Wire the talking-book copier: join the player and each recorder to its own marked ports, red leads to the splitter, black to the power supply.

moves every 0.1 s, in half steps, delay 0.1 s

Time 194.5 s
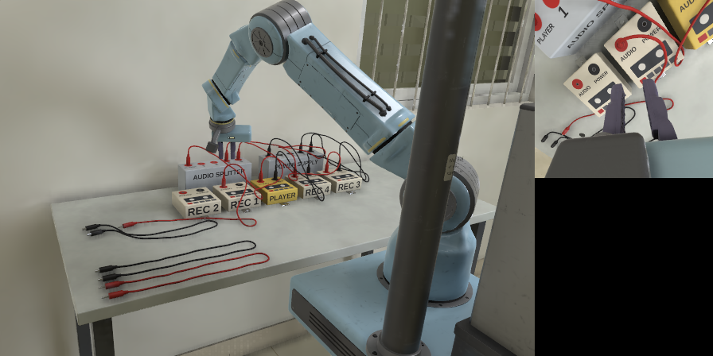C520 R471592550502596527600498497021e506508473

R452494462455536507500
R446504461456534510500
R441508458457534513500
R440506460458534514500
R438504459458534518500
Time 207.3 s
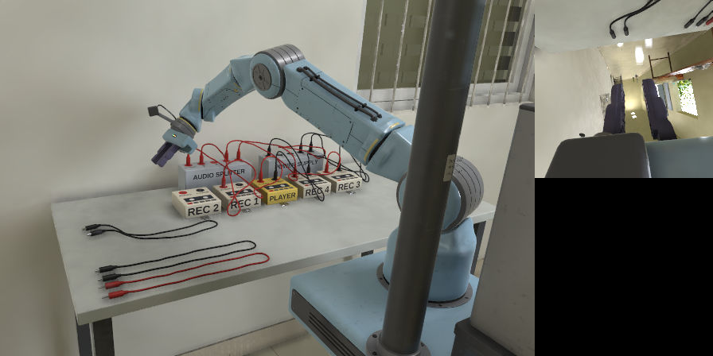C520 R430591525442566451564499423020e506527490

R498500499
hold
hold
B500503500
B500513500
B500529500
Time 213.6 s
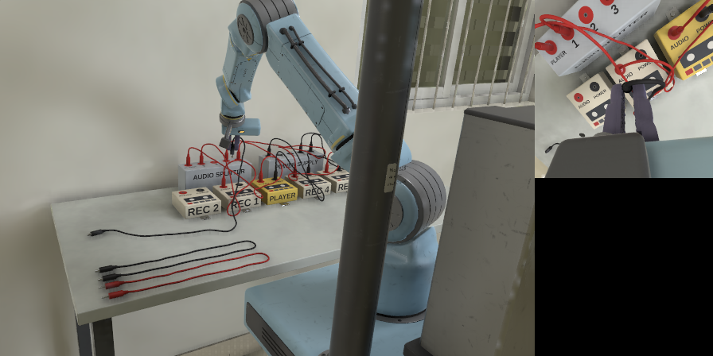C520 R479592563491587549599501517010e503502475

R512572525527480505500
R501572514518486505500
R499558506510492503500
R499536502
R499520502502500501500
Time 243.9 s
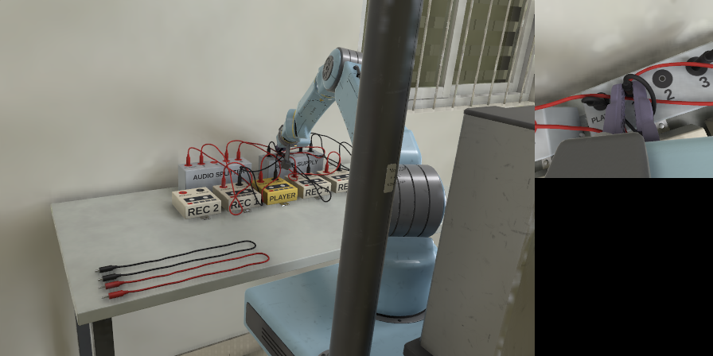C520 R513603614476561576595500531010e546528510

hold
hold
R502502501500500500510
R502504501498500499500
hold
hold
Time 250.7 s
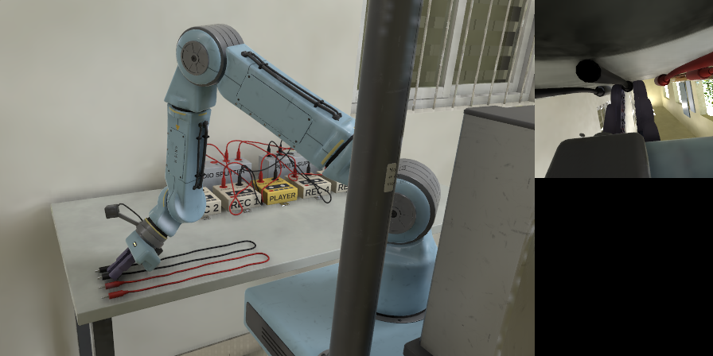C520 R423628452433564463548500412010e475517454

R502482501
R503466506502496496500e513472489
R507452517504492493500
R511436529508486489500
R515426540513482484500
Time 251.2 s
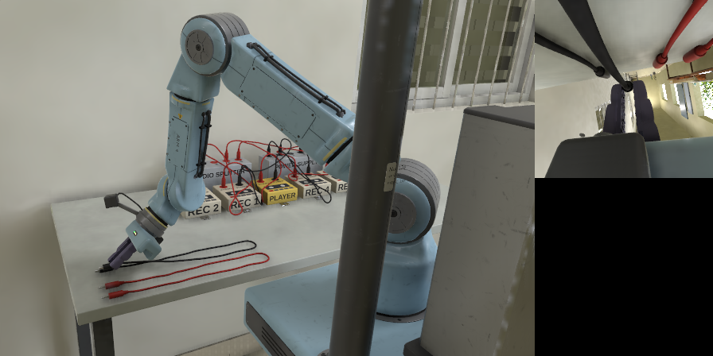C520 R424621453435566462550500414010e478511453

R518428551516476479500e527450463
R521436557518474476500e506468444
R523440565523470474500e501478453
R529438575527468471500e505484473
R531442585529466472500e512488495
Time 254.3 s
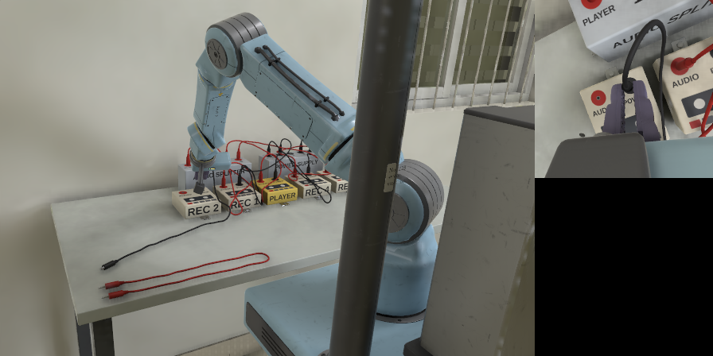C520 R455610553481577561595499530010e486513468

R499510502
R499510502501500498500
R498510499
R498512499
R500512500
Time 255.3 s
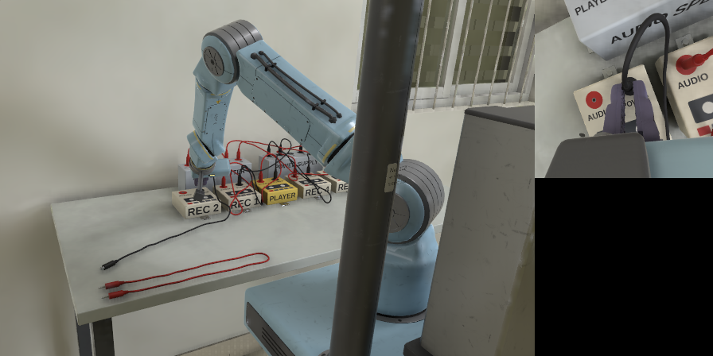C520 R454615553481575563595499531010e484517468

R500524500
R500524500
R500524500
R500530500
R499502502500500500500
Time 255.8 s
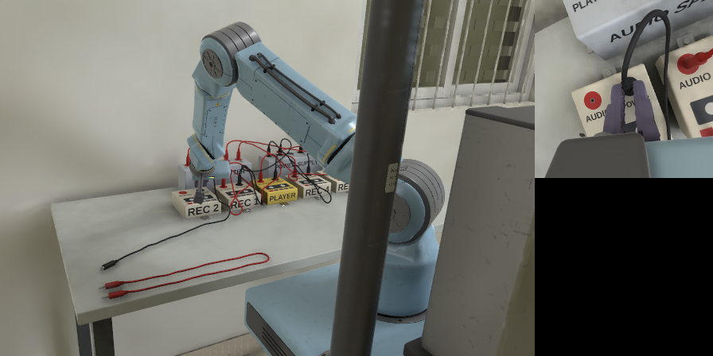C520 R454616553481575564595499531010e483518469

R499502502496500498500
hold
hold
hold
hold
R500502500500500500510
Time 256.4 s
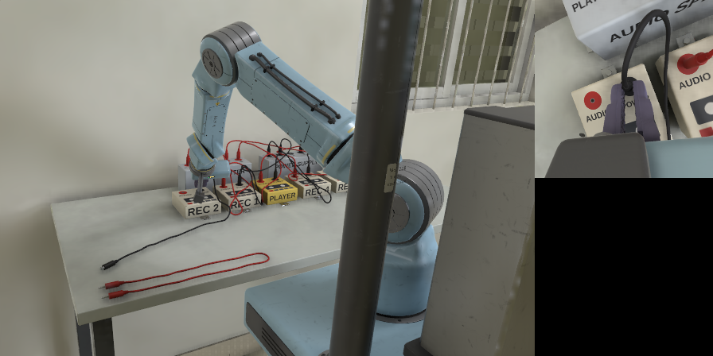C520 R454616553481575563595498531010e483518468

R500504500498500499500
hold
hold
hold
R501496498
R501490494
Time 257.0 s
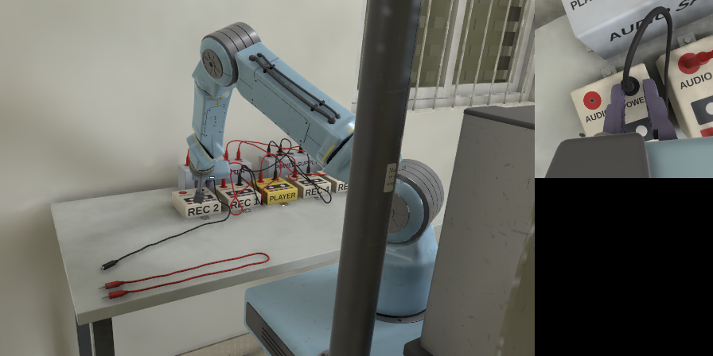C520 R454616553481576562595498531021e483518469

R503478486497502501500
R504464480496504500500
R506448476490506497500
R508436473484512496500
R508430473475518495500
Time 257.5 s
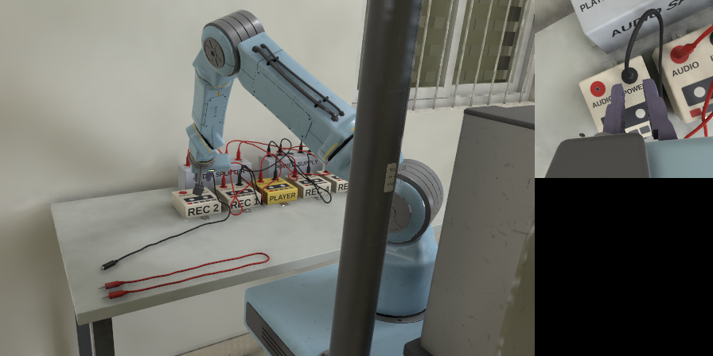C520 R455607548484580559596499527021e485509462

R506432469467524493500
R501442462463528493500
R493454451459530496500
R486472438456530497500
R479488427457530499500
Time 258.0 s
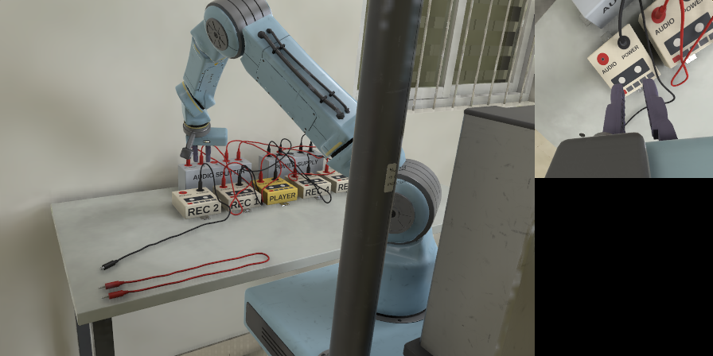C520 R456592539498593536600500506021e487503456

R471500416456530501500
R468504412456528505500
R468506412457528508500
R468504412457530508500
R467506411458530511500
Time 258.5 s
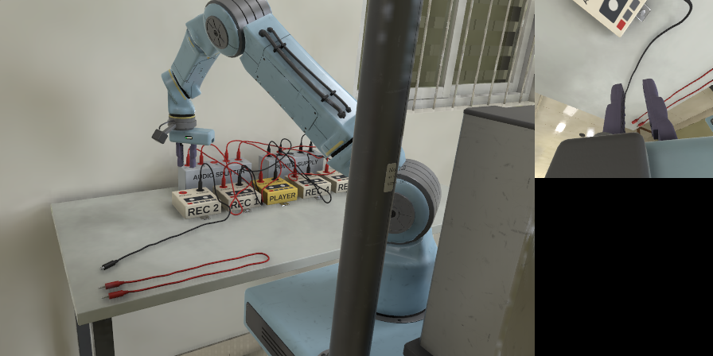C520 R449591517499600497598501479021e487503456

R464504412457530515500
R464502412458530518500
R464502412460530519500
R464502412462530520500
R463502414462530523500
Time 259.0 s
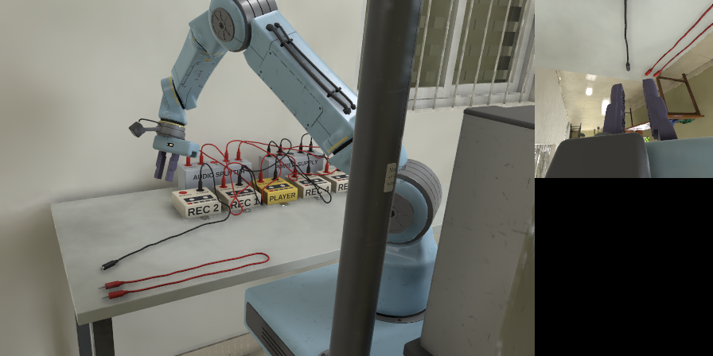C520 R439591494479591463588501452021e489501456

R468502425468528521500
R471500436472524519500
R479500454480516516500
R487500470487512511500
R493500483493506505500
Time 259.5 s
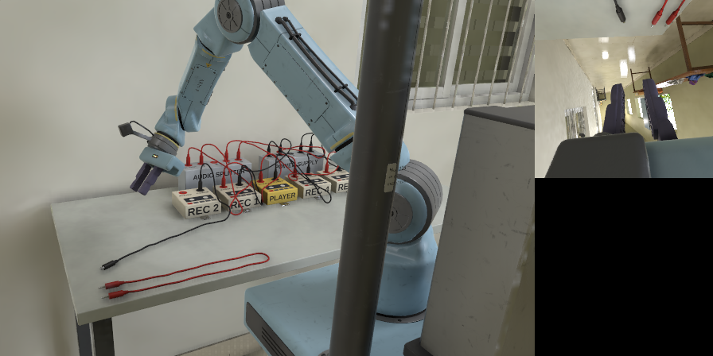C520 R431591475454572448575500434021e492498456

R497500494496502503500
hold
R500500500
hold
hold
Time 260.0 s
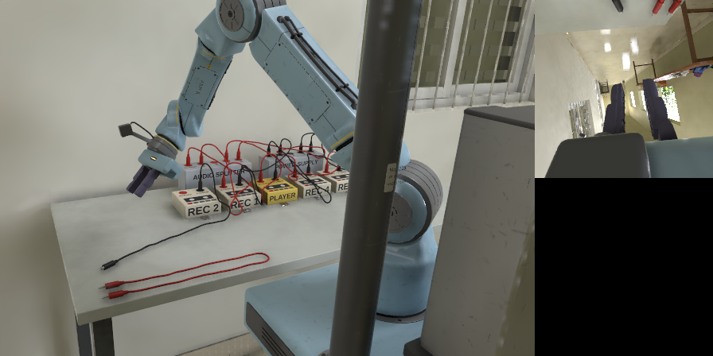C520 R430591473450569447573500432021e492498456

R496516495500498500500e486510497
R490532490500494500500
R479558484500490500500
R472578480500486500500
R469592474501484498500
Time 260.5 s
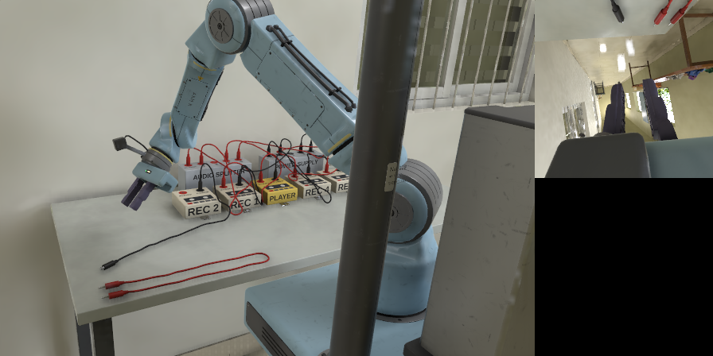C520 R426603470454569444578500437021e485507458

R467596473503484499500
R472590476502488501500
R478578479500492500500
R486560483500494500500
R492542489
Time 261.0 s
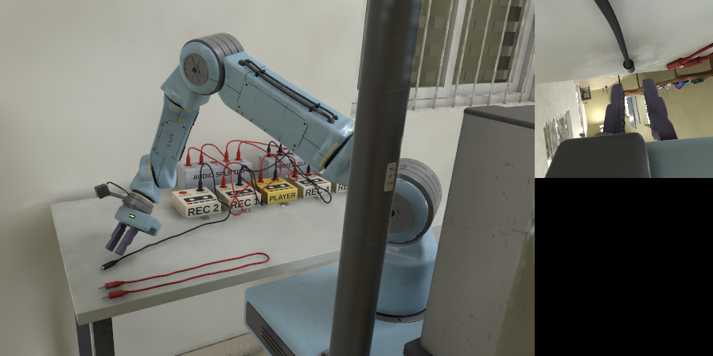C520 R419625464461569440584500446021e474524460

R497524496
R500512500
hold
R500500500
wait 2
R500500500500500500480
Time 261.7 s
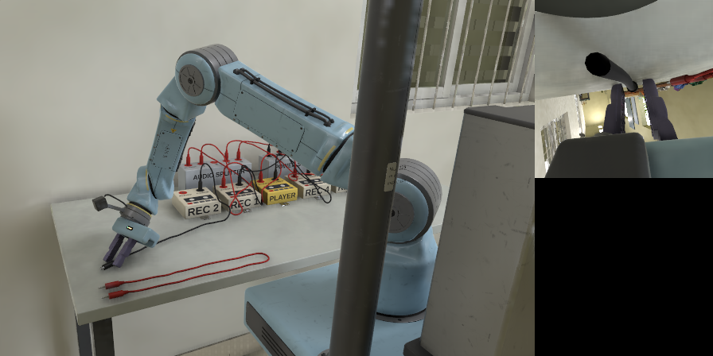C520 R419628463461569440584500446021e473527461

hold
hold
hold
hold
hold
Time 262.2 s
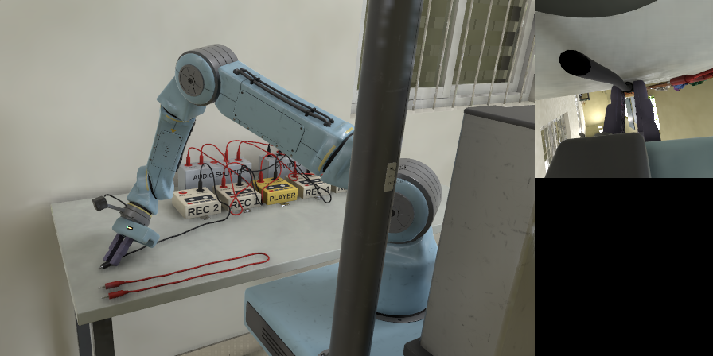C520 R419628463461569440584500446011e473527461

R500496500
R500488500
R503472506501500498500
R508454514504498497500
R517438523507494495500
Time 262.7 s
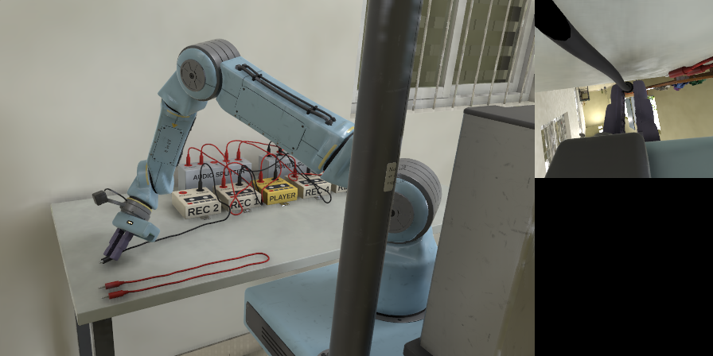C520 R419623464462571440584500446010e475522460

R526420535513492493500e525442479
R536412551516488491500e530438478
R543408563522486489500
R549412573526484487500
R553416577526484487500
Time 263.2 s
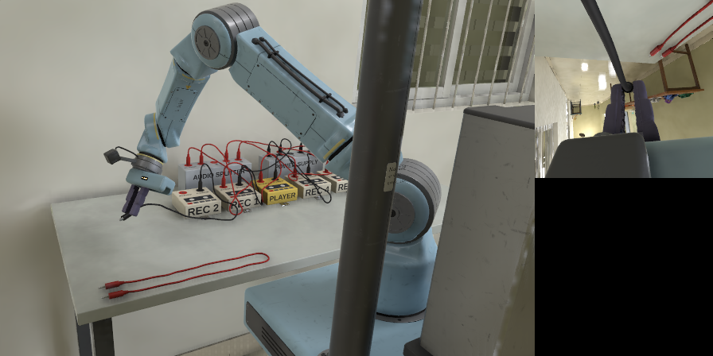C520 R428602477473581449589501454010e481509456

R557426584527482488500
R558436589526482489500
R561452593526484489500
R566468600528484490500
R568484601527484492500
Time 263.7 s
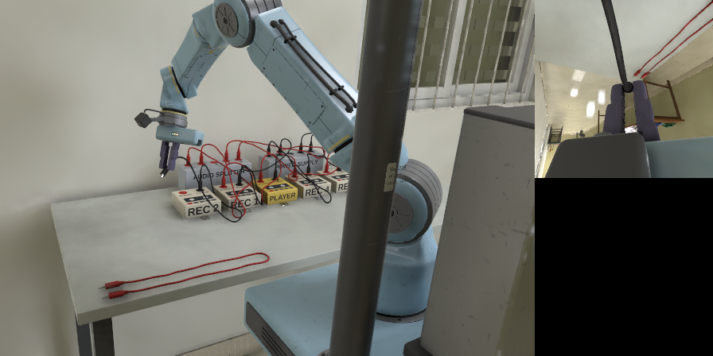C520 R445585500489594468595500469010e491499456

R571494607529484493500
R572502610529484493500e511506526
R572502610531484494500e511508526
R572502610530484496500
R572500610530484496500
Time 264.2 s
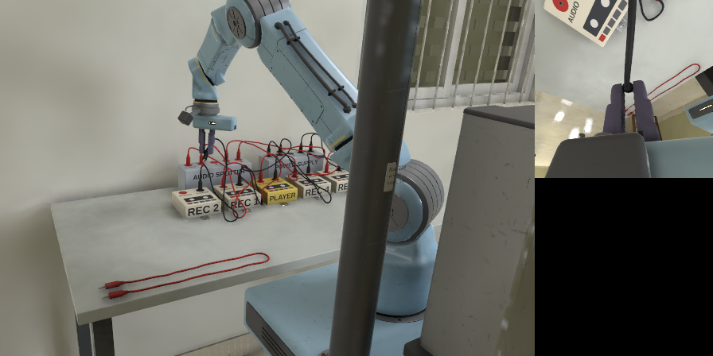C520 R464583529498600493599500484010e495500463

R571502612530484496500
R569502611530484498500
R569500611530484500500
R569498611531484501500
R567500610531484501500
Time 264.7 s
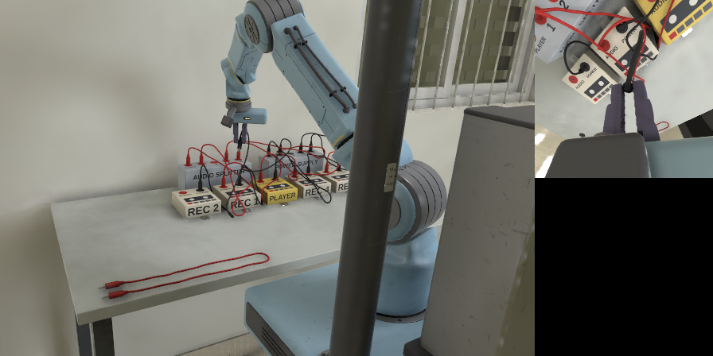C520 R484583559500598520600500499010e502502474

R569500611531484501500
R567500610530484503500
R567500610529484505500
R566500609528484506500
R567498610530484507500
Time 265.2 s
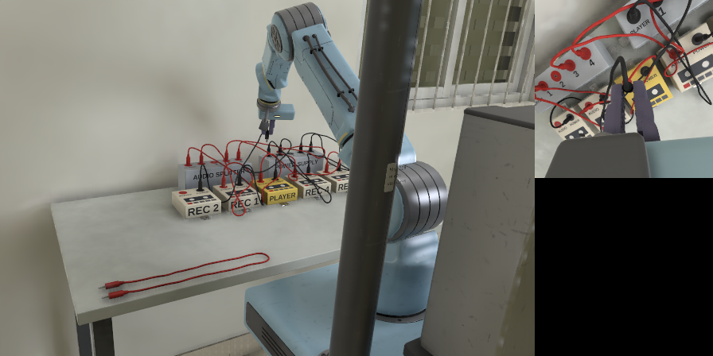C520 R503583588494589545599500514010e515507488

R566500609530484507500
R558502602528484506500
R546510591524486506500
R532518575518490508500
R516528559513494505500
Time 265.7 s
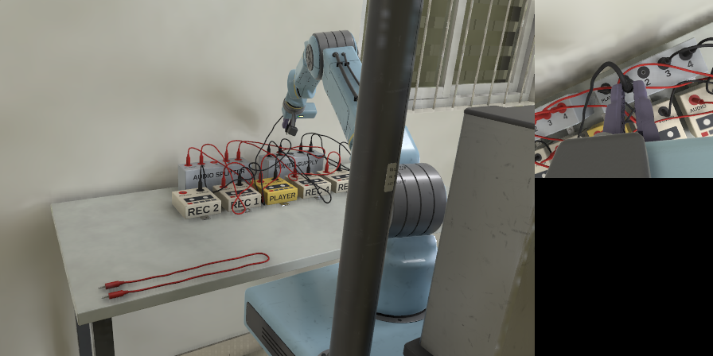C520 R520584616481575564596500529010e537522506

R503532540507496504500
R494528524
R496520516502500501500
R495512509
R496506503
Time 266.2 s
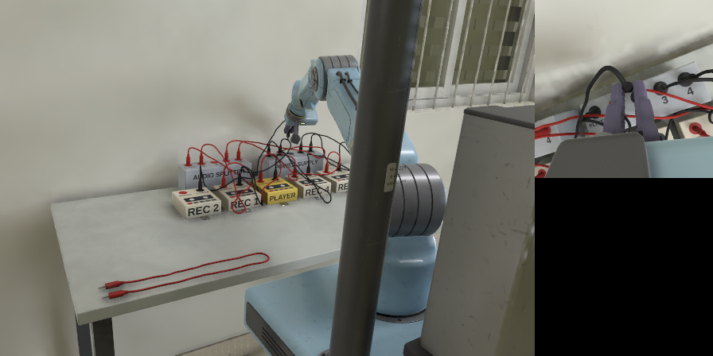C520 R520590623479572566595500530010e539531511

hold
hold
R502514501
R504528500
R504536500502500501500
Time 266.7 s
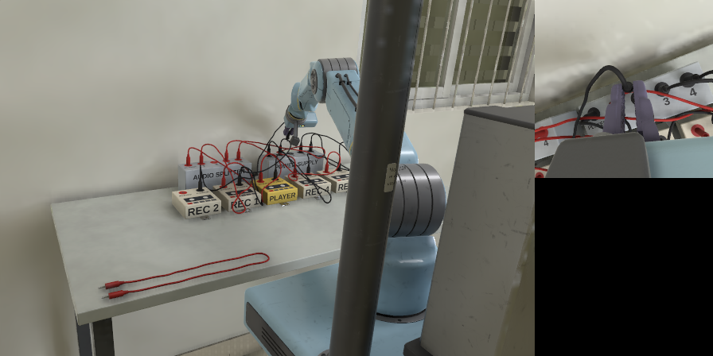C520 R520594623479572566595500530010e540534512

R503534499
R503530499
R502522501499502502500
R502510501
R500504500500500500500
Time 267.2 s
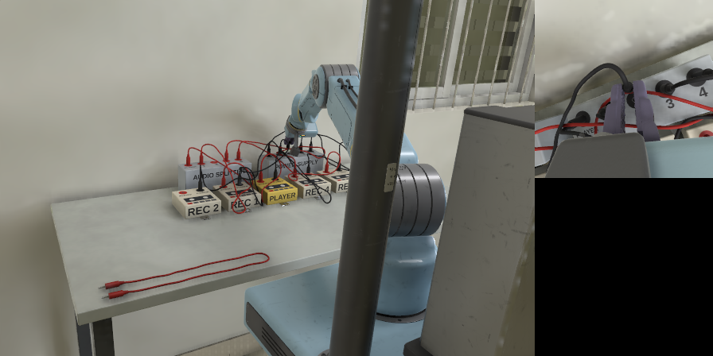C520 R521600623479572567596501530010e541536513

hold
hold
hold
R500486500
R502472496
R509472484
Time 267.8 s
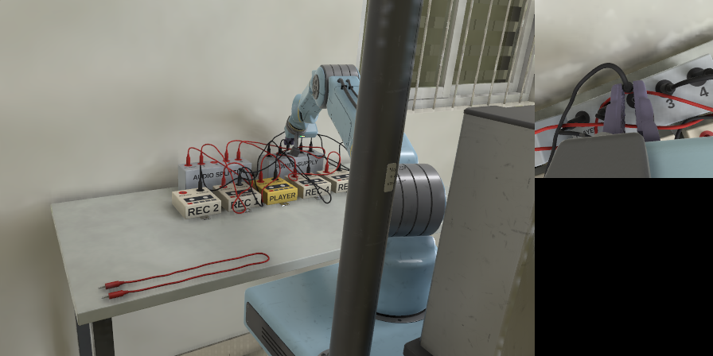C520 R521599623479572567595500530010e541536513

R516488475
R514510478
R505526487
R498526499
R497516505
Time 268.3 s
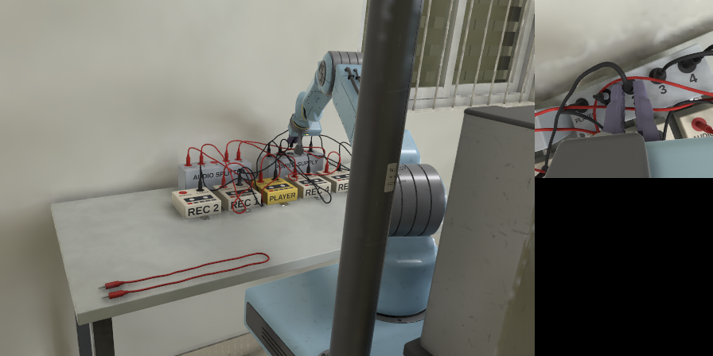C520 R523598619479571567595500530010e543529510

R497504505
R499502502501500498500
hold
hold
hold
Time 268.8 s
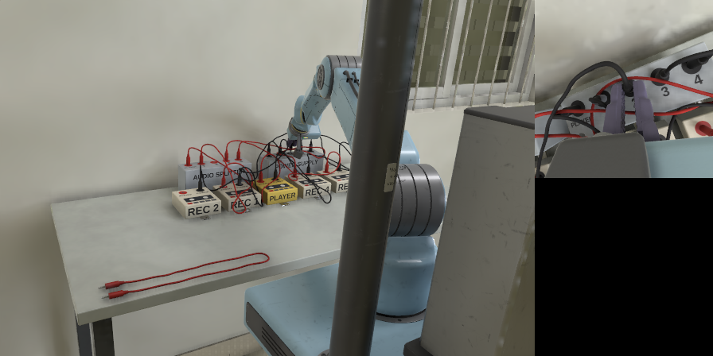C520 R523601619479571567595500530010e543531511

R499502502
R497504501501500498500
R497508501
R500510500501500498500
R500510500
R500512500
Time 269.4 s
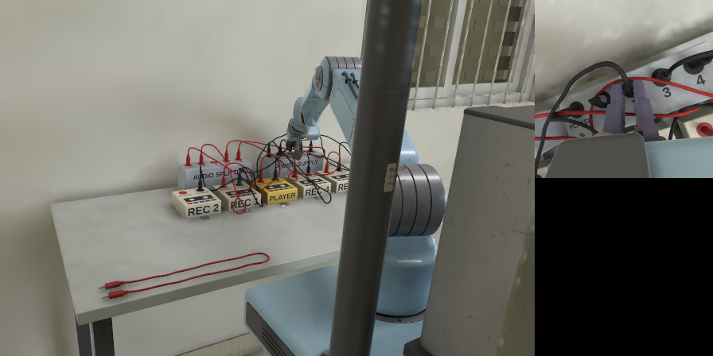C520 R522602620480571568595498530010e542532511

R500516500
R500520500
R500524500
R500524500
R500528500
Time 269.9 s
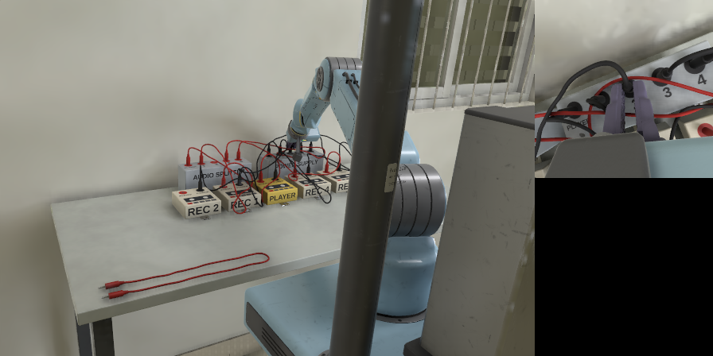C520 R522603620480570568595498530010e542532512

R500532500
R499534502
R499502502498500499500
hold
R499502502497500501500
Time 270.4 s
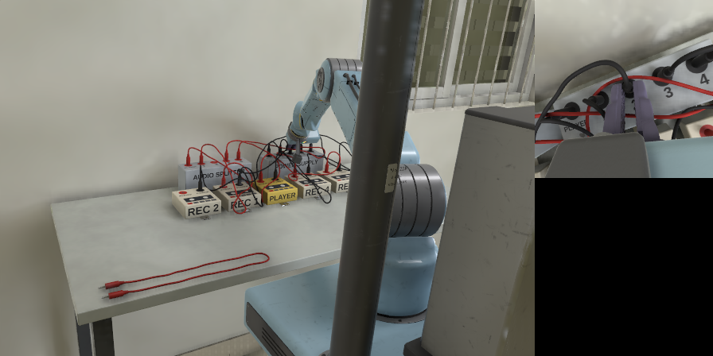C520 R522604620480570569595498530010e543533512

hold
hold
hold
R500502500498500499510
hold
hold
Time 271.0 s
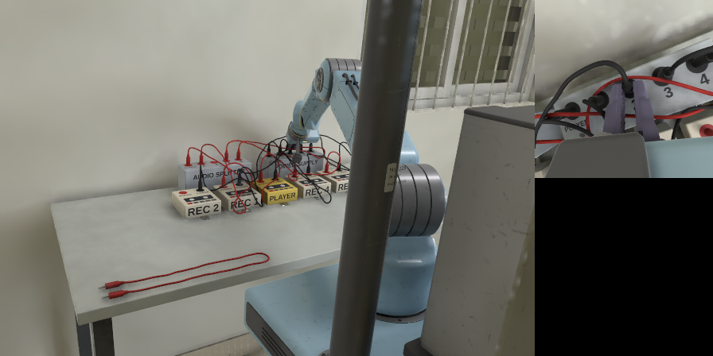C520 R522604620480571567595498530014e542533512

hold
hold
R502496496
R501490489
R504474480498500499500
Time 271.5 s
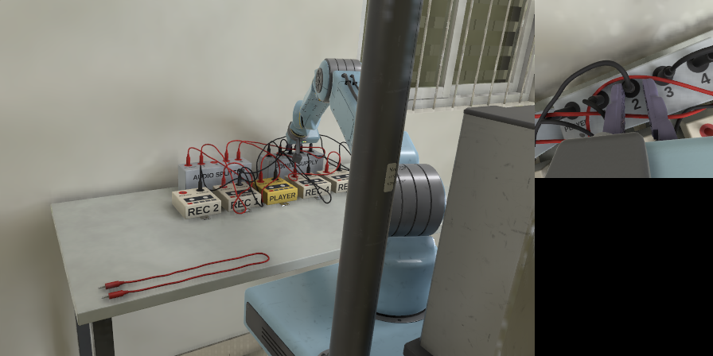C520 R522604619480571567595498530021e542533512

R505460471496502500500
R503450454492508498500
R497448439484514496500
R484456421478518495500
R473470408473524495500
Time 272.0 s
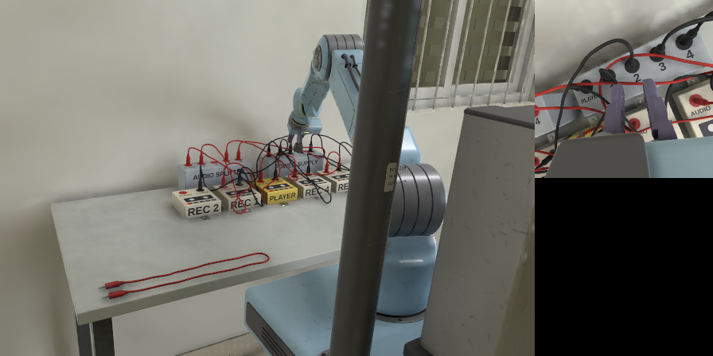C520 R522592607486577562597499523021e534514501

R461486392468528496500
R453498385466528495500
R450504384465528497500
R446506382466528500500
R445506381466528500500
